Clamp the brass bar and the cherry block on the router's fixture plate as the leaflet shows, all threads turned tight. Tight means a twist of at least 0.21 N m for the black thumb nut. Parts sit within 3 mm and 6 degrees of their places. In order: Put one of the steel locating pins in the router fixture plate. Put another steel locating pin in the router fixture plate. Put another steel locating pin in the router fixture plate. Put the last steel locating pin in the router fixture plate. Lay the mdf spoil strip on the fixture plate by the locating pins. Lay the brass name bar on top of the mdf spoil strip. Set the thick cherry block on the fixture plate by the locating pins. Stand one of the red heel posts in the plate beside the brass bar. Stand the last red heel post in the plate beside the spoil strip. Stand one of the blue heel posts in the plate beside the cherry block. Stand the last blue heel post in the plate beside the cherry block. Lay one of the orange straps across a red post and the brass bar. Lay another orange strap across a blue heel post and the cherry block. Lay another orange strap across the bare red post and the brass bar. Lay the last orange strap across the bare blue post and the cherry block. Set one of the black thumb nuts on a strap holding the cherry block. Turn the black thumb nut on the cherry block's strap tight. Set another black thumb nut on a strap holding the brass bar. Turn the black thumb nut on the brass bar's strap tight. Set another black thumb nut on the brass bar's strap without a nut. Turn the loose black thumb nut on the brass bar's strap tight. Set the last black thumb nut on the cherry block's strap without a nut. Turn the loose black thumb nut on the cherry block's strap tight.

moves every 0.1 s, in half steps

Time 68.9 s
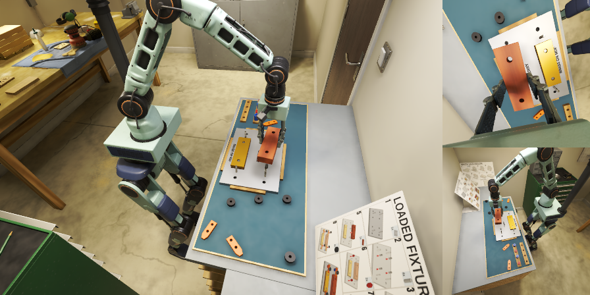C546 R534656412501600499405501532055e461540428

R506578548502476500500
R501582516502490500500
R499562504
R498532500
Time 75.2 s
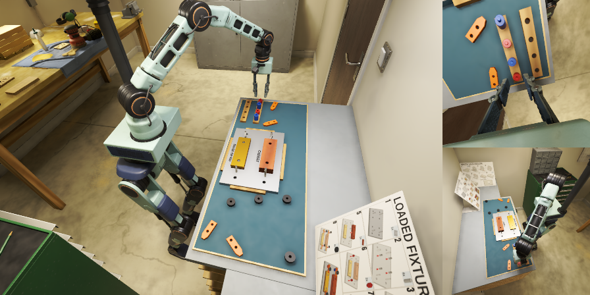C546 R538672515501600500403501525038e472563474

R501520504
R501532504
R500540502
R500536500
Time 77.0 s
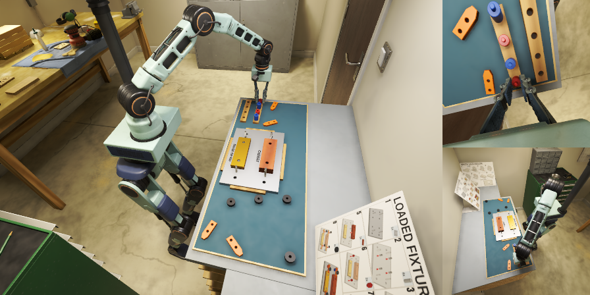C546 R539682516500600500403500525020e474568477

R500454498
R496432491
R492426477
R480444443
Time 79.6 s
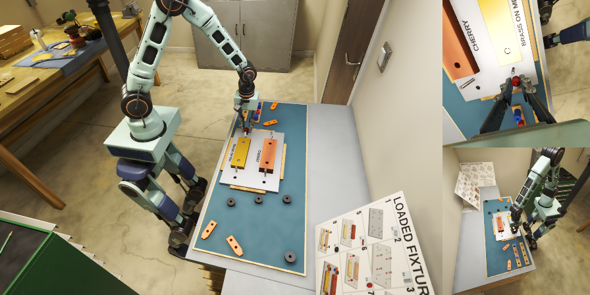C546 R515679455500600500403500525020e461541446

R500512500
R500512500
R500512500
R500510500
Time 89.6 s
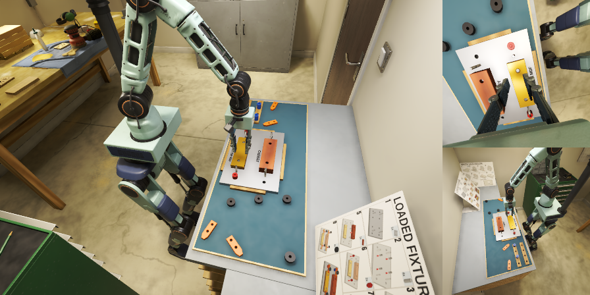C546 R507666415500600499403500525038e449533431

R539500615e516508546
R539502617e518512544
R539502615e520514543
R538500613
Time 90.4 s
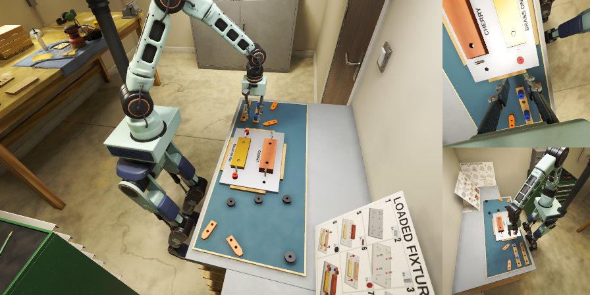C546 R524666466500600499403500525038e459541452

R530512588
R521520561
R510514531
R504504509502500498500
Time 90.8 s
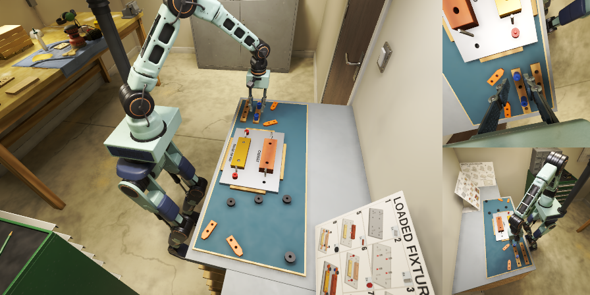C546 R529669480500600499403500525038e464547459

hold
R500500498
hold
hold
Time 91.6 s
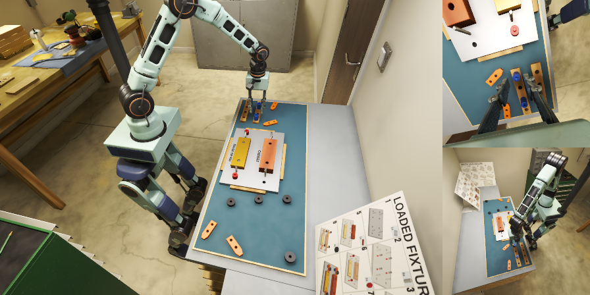C546 R529673481501600500403501525038e464548459

R500542500
R500538498
R500528500500500500475e510514512
R500514500
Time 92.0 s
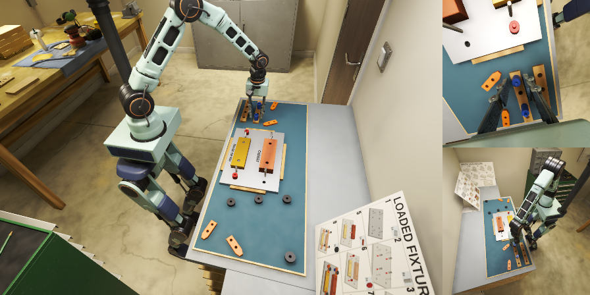C546 R529680481500600500403500525032e468551461

hold
R500500500
hold
hold
hold
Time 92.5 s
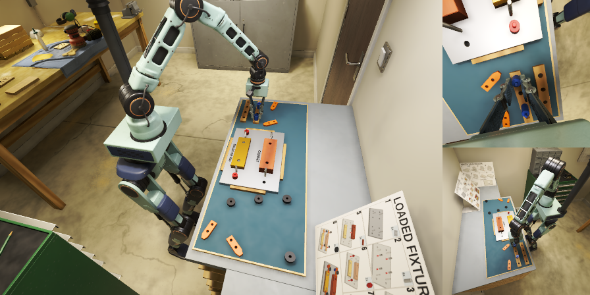C546 R529680481500600500403500525020e468551461

R500500500500500500490
hold
hold
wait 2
R500480500
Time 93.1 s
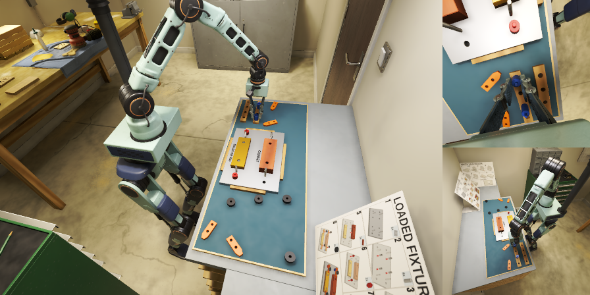C546 R529680481500600500403500525020e468551461

R503460495
R513458471
R524472441
R536488418
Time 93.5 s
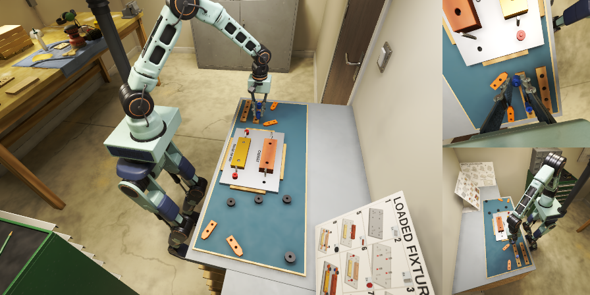C546 R532673474501600500403501525020e466548457

R540496406
R541500401
R538504406
R530512428
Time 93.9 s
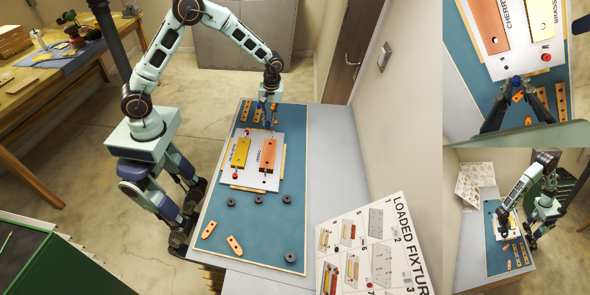C546 R540672454500600500403500525020e471549447

R520520452
R510514478
hold
hold
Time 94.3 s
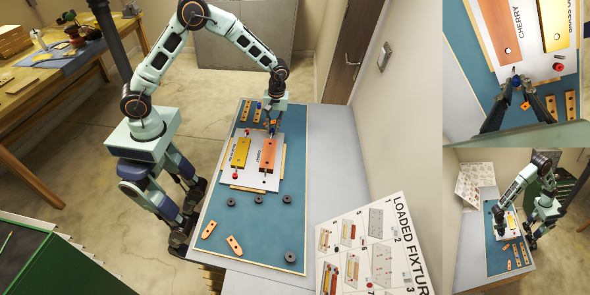C546 R543675447500600500403500525020e474552444

hold
hold
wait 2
R500502500
R500504500
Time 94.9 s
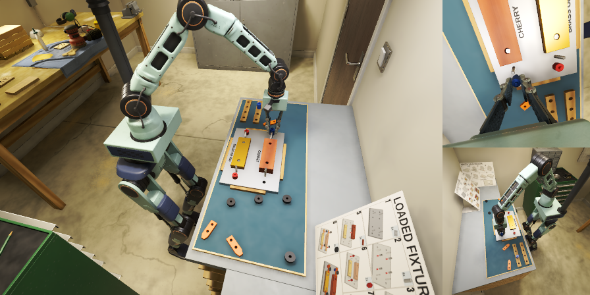C546 R543675447500600500403500525020e474552445

R500508500
R500510500
R500510500
R500510500e503506508
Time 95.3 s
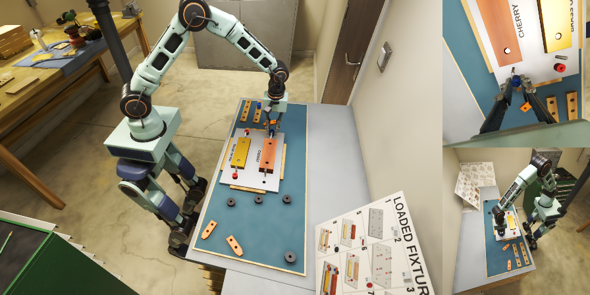C546 R543677447500600500403500525020e475552445

R500512500
R500510500
R500506500
hold
hold
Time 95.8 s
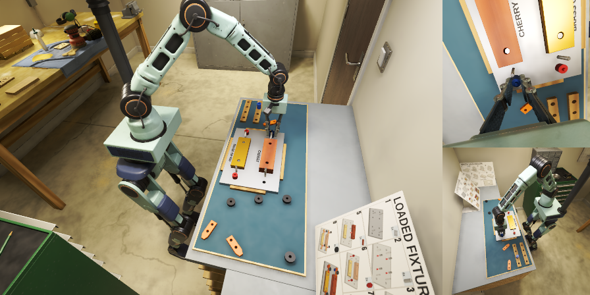C546 R543679447500600500403501525020e476553446

R500502500500500500513
hold
hold
hold
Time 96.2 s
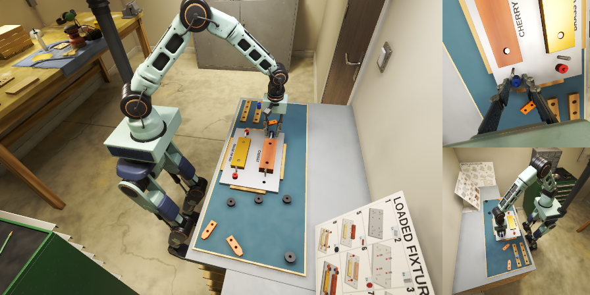C546 R543679447500600500403500525033e476553446

hold
hold
R500470500
R501442504500500500504
R498436523
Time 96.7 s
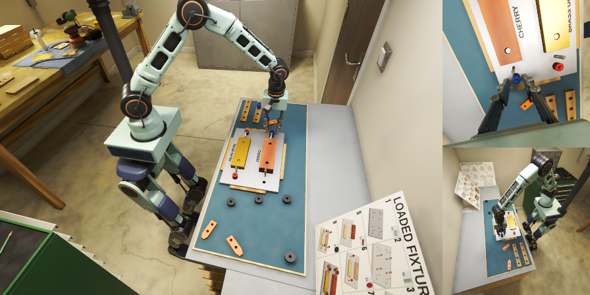C546 R543673447501600500403501525034e473551445

R494452546
R489472575
R486490596
R486500604
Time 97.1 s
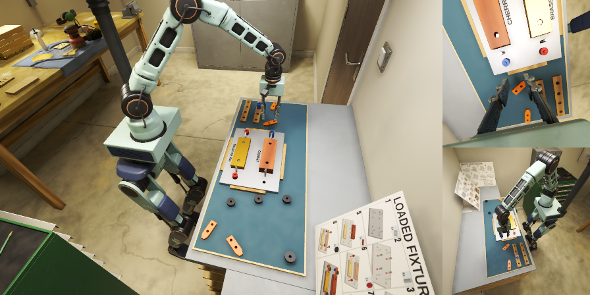C546 R541666462501600500403501525037e469548451

R486502604
R486500604e493512550
R484500606
R484502604
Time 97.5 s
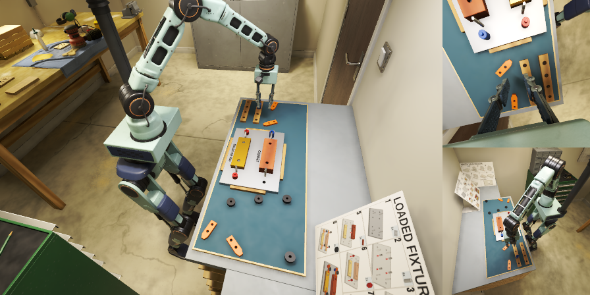C546 R538666486500600499403501525037e467551461

R486504596
R489512577
R491520552
R496516525
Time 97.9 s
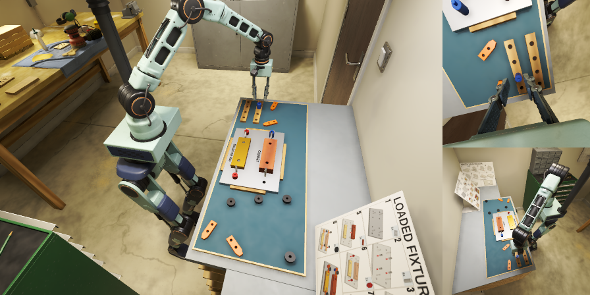C546 R536669502500600499403500525037e468555469

hold
hold
hold
hold
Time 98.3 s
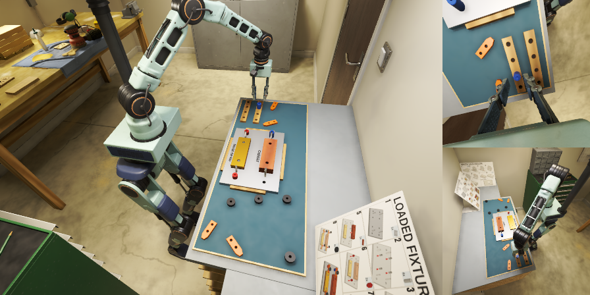C546 R536669503501600500403501525037e468556470

hold
hold
R501510504
R499522506
R499534504
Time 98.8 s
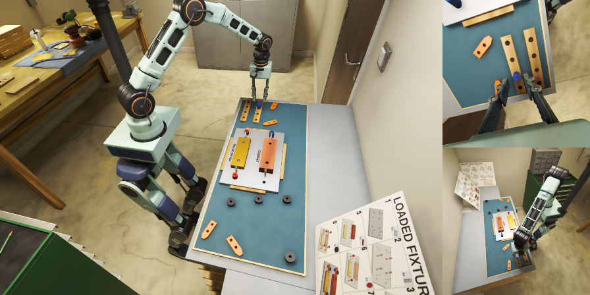C546 R535672504500600500403500525037e468557470

R500540502
R500540500
R500530500500500500475
R498516500
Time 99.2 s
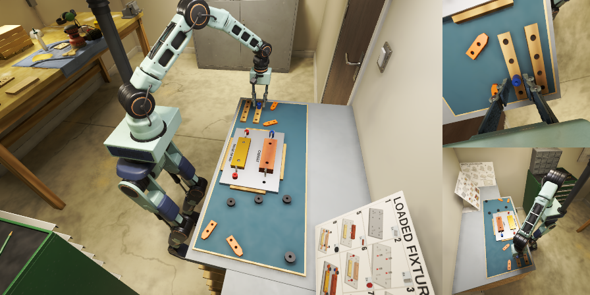C546 R535680504500600500403500525031e471561472

R500504500
hold
hold
hold
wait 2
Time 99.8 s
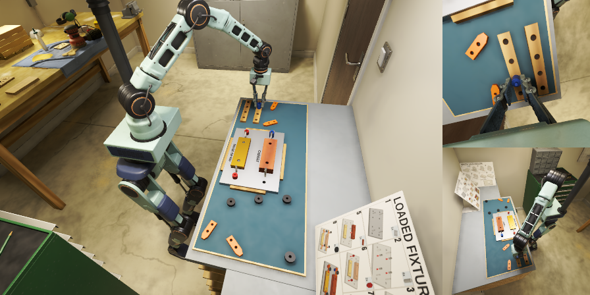C546 R536680504500600500403500525020e471561472

R500478500
R500454500
R500426498
R501408492e469460483
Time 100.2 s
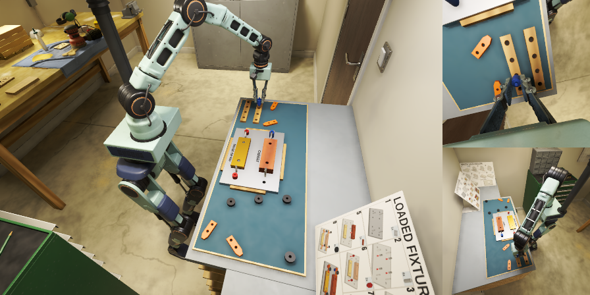C546 R535671504501600500403501525020e468556470

R498404464e467454471
R496418434e468452457
R495446401
R493480381
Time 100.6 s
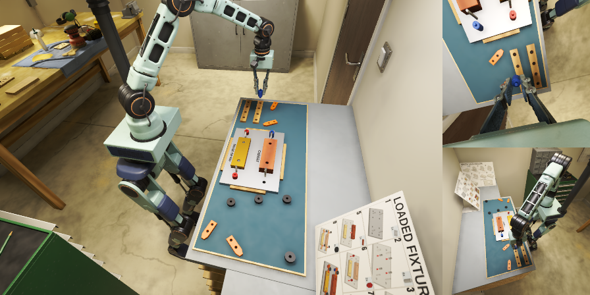C546 R534654491501600500403501525020e461546461

R492498373
R493500377
R492500375
R493500379
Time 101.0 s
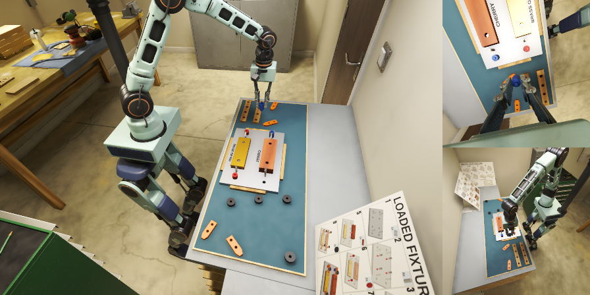C546 R532653463501600500403501525020e458540449

R491500378e489486461
R490498376e491488463
R492500375e495492460
R492500375e499496460
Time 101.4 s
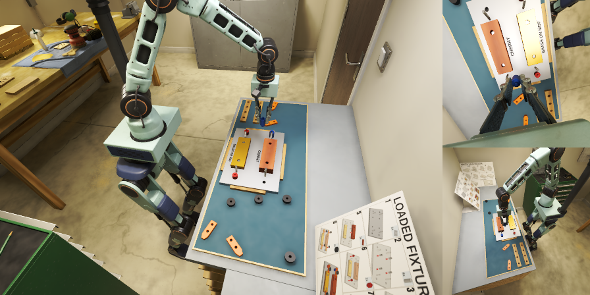C546 R530653436501600500403500525020e456537439

R493500377e501498461
R492500375e505500460
R493500377e509504460
R492500375e511506459
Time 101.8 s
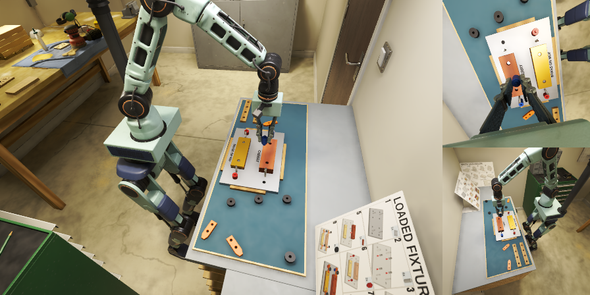C546 R528653409500600500403500525020e457538430

R491504380e515510459
R492516384e521516458
R494556420e535526465
R497594462e546536476
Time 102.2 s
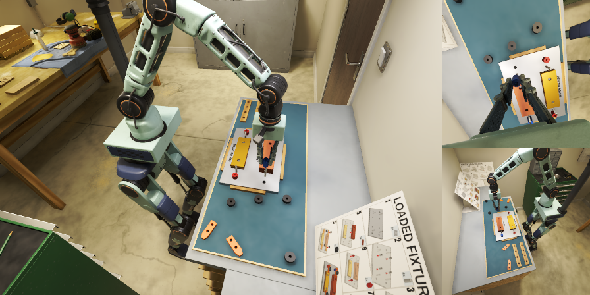C546 R526659386500600500403500525020e463541421

R499596492e544534486
R500574500
R498540502
hold
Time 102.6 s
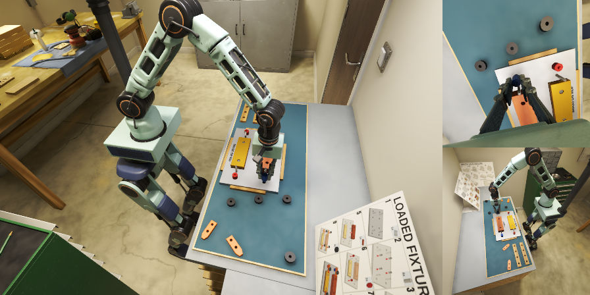C546 R526675384500600499403500525020e470548419

hold
hold
hold
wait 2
R500502500
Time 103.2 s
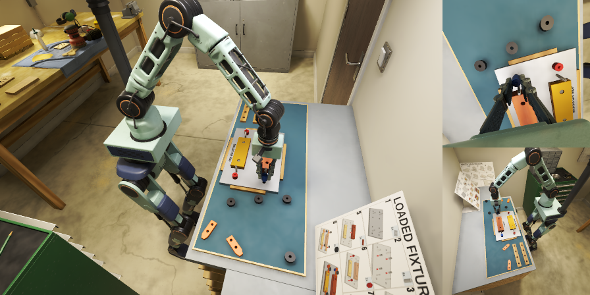C546 R526675385500600499403500525020e470547419

R502506500
R502510500
R500512500
R500510500
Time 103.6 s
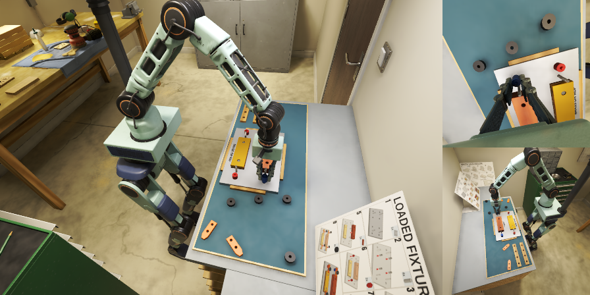C546 R526677385500600500403500525020e471548418

R500510500
R500512500
R500510500
R500506500
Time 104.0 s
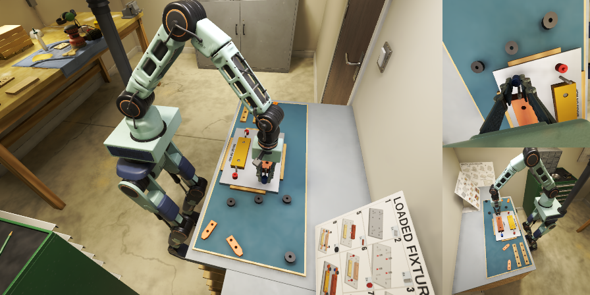C546 R526679385500600500403500525020e472549418

hold
hold
R500500500500500500513
hold
hold
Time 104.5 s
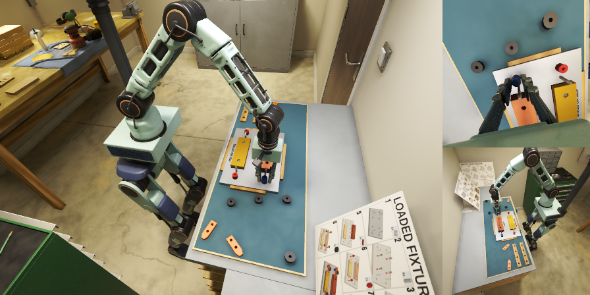C546 R526679385500600500403500525033e472549418

hold
hold
hold
R500478500
R500456500
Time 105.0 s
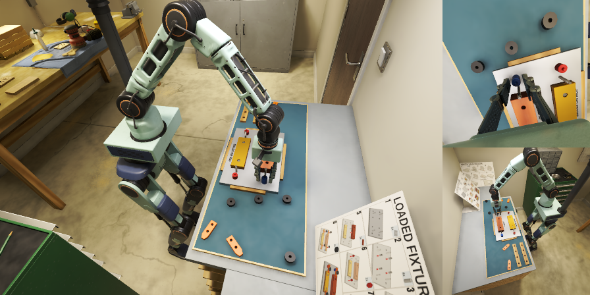C546 R526678385500600499403500525034e471549418

R500460500
R497476496500502500506
R480470481500506500500
R457454461500510500500
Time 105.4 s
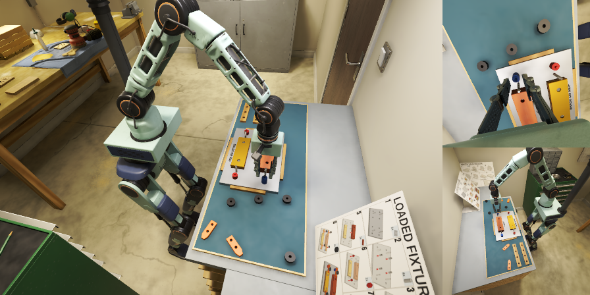C546 R525670383500600499404501527034e467545419

R433464443502512500500
R419484433502512502500
R414496426500514502500e468486479
R414500426500514500500e472490479
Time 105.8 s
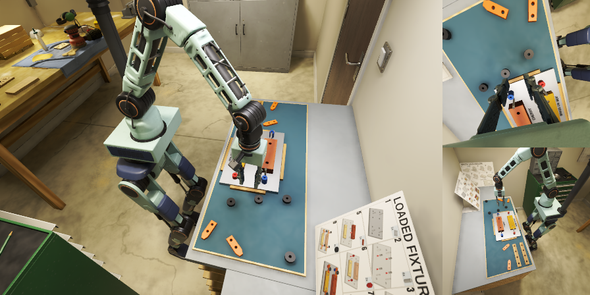C546 R508665369500600500407500536040e457540414

R414500426500514500500
R413500424498514502500
R413506424498514502500
R414514426500514500500
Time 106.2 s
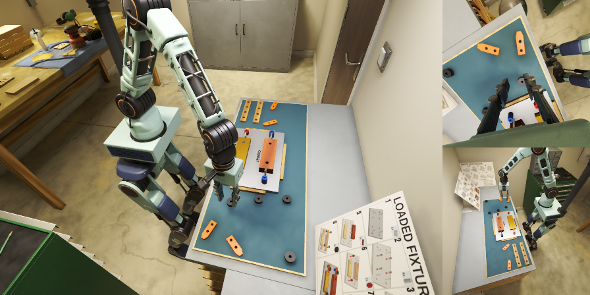C546 R489665353500600500411500546040e452538407

R419534433500514500500
R431552441500514502500
R455562461498510502500
R480556481
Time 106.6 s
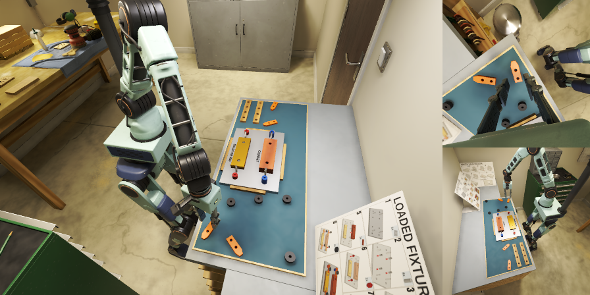C546 R474675340500600501416500554040e452542397

R491536495
hold
hold
hold
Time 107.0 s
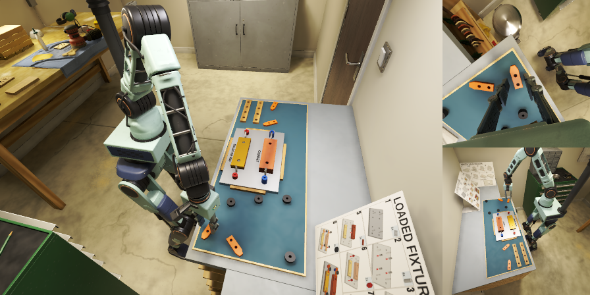C546 R473680340500600500416500554040e453544394

hold
hold
R500500500
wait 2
R500512498
R500524498500502500500e514514489
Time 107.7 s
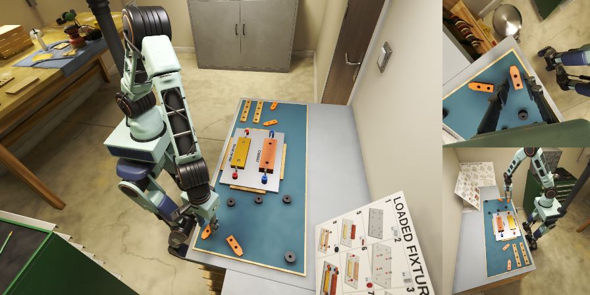C546 R473681340500600500416500555040e454545394

R500530498e516516487
R500528500500500500475e512514486
R498516500e505508491
hold
